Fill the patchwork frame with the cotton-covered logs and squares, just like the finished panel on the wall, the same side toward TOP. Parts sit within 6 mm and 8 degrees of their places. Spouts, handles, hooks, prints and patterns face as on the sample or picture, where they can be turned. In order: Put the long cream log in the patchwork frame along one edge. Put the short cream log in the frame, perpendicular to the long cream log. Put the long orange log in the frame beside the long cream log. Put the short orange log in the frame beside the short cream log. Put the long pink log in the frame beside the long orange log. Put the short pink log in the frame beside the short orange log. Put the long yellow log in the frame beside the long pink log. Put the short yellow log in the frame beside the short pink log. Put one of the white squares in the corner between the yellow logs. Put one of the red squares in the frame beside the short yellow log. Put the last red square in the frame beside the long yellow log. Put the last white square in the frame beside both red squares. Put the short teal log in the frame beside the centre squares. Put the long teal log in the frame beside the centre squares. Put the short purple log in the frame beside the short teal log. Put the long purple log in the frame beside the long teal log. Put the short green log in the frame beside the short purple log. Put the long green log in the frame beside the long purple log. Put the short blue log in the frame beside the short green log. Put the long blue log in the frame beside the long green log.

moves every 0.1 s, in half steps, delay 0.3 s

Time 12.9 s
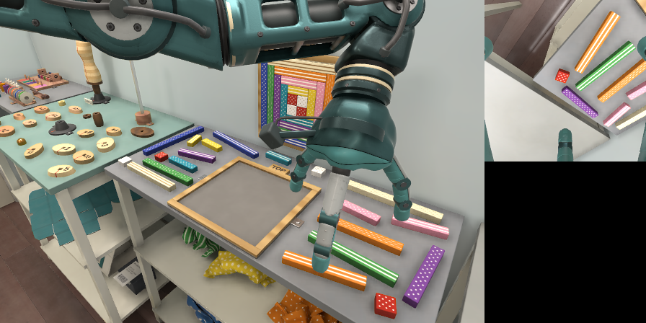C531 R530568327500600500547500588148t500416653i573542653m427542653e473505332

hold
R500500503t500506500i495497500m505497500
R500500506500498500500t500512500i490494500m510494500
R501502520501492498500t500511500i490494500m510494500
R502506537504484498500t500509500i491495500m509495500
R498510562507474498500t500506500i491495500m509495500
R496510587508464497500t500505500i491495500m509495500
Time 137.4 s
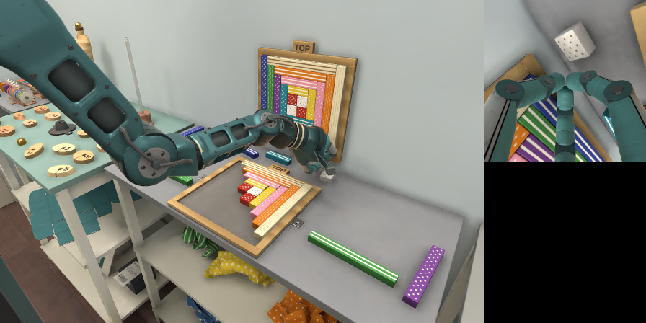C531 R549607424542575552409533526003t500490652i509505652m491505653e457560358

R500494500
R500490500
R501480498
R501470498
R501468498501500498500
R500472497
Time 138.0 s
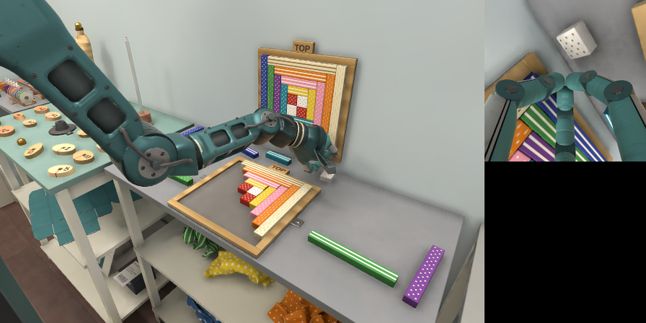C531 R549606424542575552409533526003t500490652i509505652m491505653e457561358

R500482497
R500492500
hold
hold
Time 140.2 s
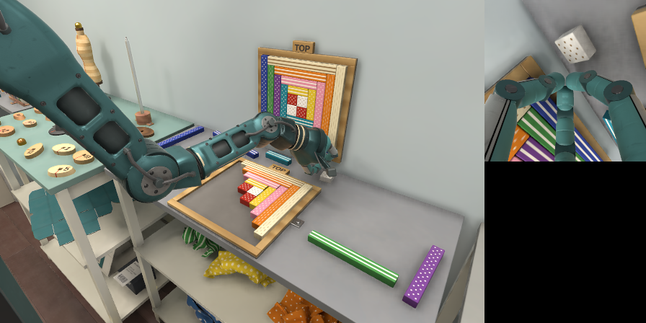C531 R549608425542574552409533526003t500490652i509505652m491505653e458568358

R504502493
R510500482
R514500475
R517500472
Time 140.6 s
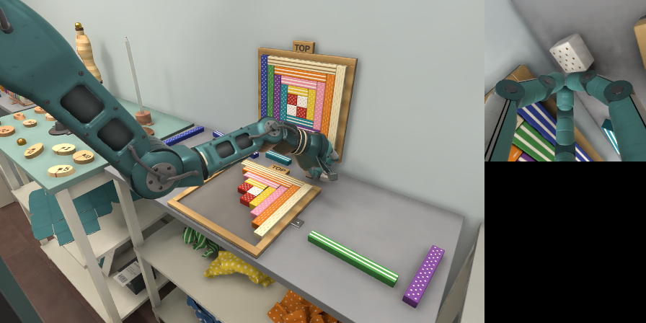C531 R550612425542575552409533526003t500490652i509505652m491505653e459568359

R515500474
R512500481
R505500491
R500500500
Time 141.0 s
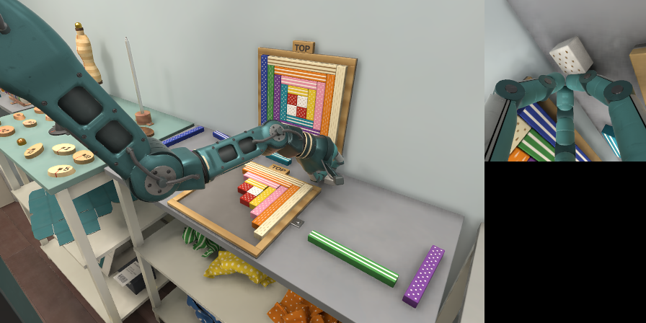C531 R553612421542575552409533526003t500490652i509505652m491505653e459568357

R496496505
R495486503
R494478500
R496478499
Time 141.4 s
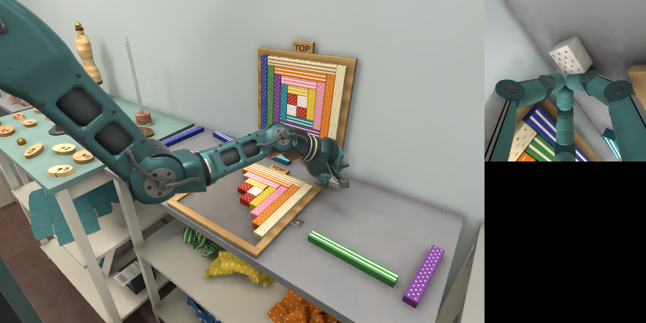C531 R555612418542575552409533526003t500490652i509505652m491505653e460568356

R497484497
R498492499
hold
hold
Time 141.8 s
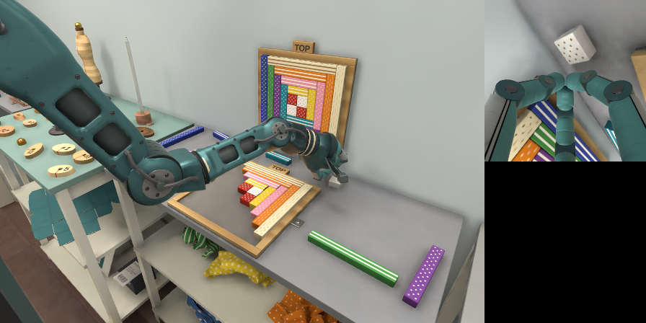C531 R554608418542575552409533526003t500490652i509505652m491505653e459568356

R501498498497500500500t500494500i505503500m495503500
R501498498496500502500t500489500i510506500m490506500
R504498498489498506500t500484500i514508500m486508500
R504500495482498511500t500484500i515508500m486508500
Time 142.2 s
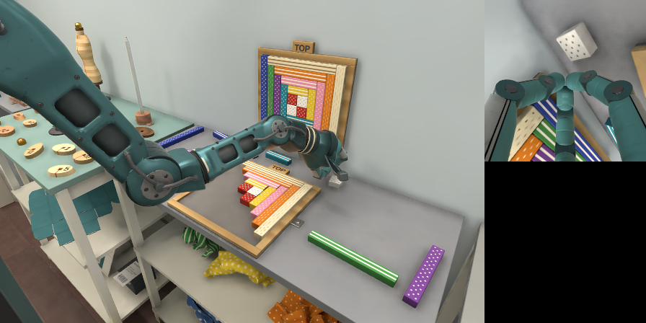C531 R553607418542575552409533526003t500490652i509505652m491505653e459569356

R507498492478496516500m490506500
R508498491476496519500
R509498492473496519500
R509498492473496519500
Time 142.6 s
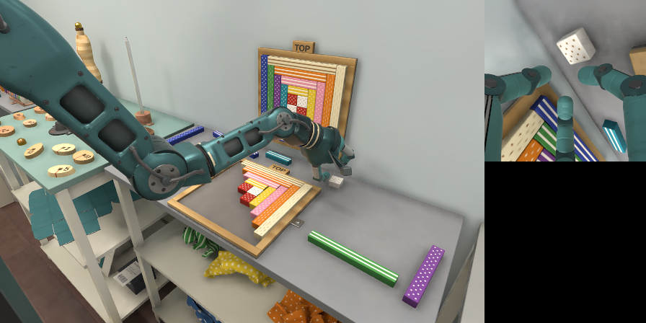C531 R554607417537582545407530521037t500472652i523513652m477513652e461567357

R507498492473496519500
R508498491472494520500
R508498491473494522500
R508500491474496520500
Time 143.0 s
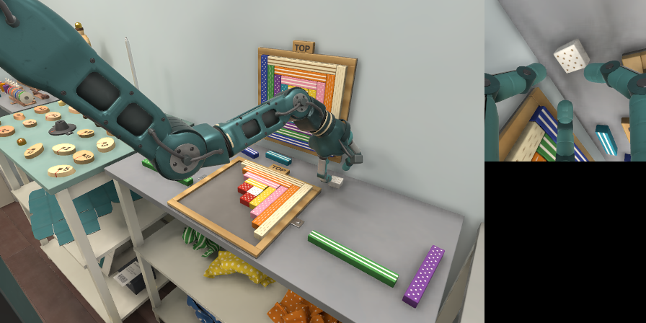C531 R556607415524593529403520514045t500469652i527515652m473515653e469561363

R507504492476496519500
R507506495478496516500
R507510495485498511500
R503512497491498508500
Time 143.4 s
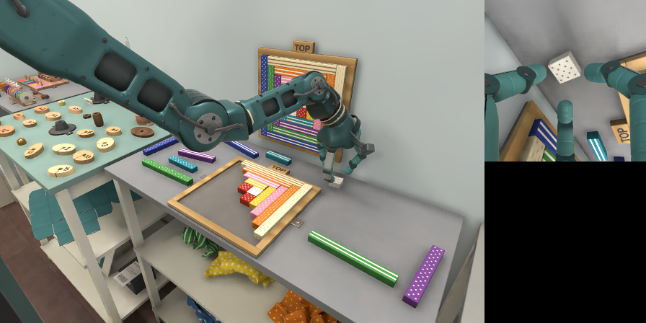C531 R557607413508599510401508507045t500469652i527515652m473515653e479552370

R500508497
R500504500
hold
hold
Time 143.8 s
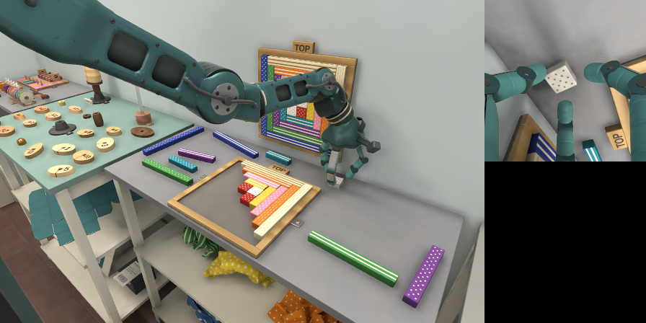C531 R557609411500600500400500505045t500469652i527515652m473515653e486542375

hold
R500502500501500496500
R500504503501502493500
R499512504502502491500
R499520504504502490500t500503500i498499500m503499500
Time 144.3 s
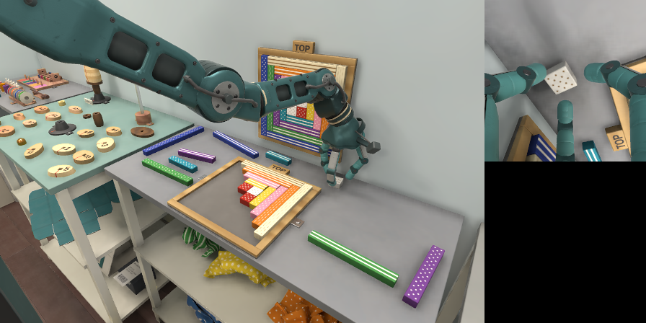C531 R557610411501600500400501504045t500469652i527515652m473515653e486541375

R500522503t500505500i496498500m504497500
R502516501
Rt500505500i496498500m504497500
Rt500505500i496498500m504497500
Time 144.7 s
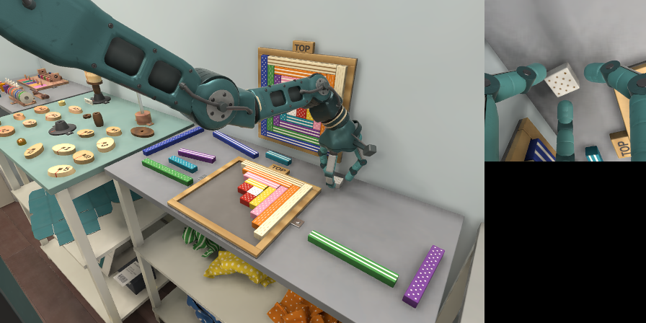C531 R557612412507600501400507506044t500470652i526515652m474515653e483545374

Rt500499500i496498500m501500500
Rt500502500i499499500m503498499
Rt500506497i495497497m508495496
Rt500511496i490494495m513492494
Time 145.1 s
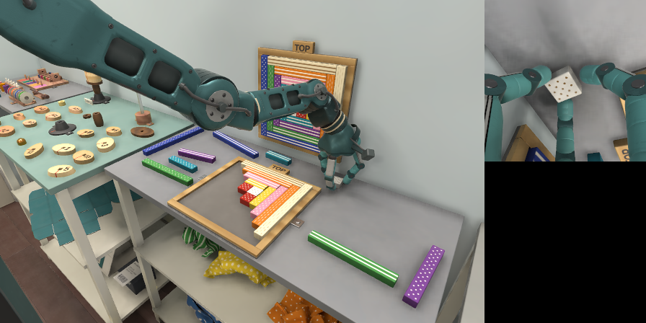C531 R558614412508600502400507506034t500475653i522513652m477513653e483544375

Rt500512495i489494494m514492493
Ri492495497
Rt500507497i498499499m510494496
R500490500m509494496e500490500
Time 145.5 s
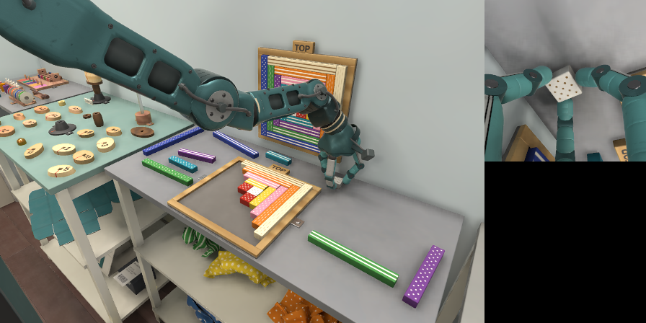C531 R558614412508600502400507506029t500476652i517510650m479512652e483544374

R500474500e500476500
R500464500i497498499m509494496e500462500
R498466499e500464500
R500478500e500476500
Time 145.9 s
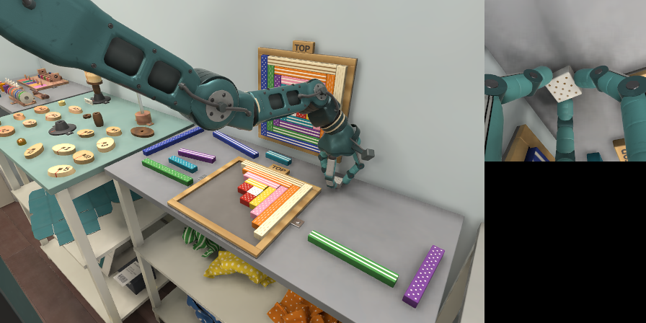C531 R558614412507600502400507506028t500476652i517510650m479512652e483544374

R500492500e500492500
hold
hold
hold
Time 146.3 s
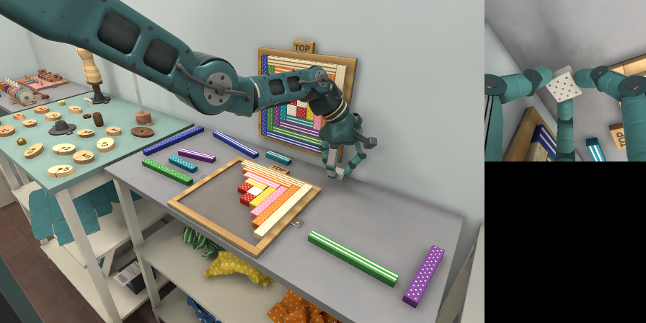C531 R558607412508600502400507506028t500476652i517510650m479512652e483537374

R500496500
R498494499
R493492499m509493496
R481492497m509493496
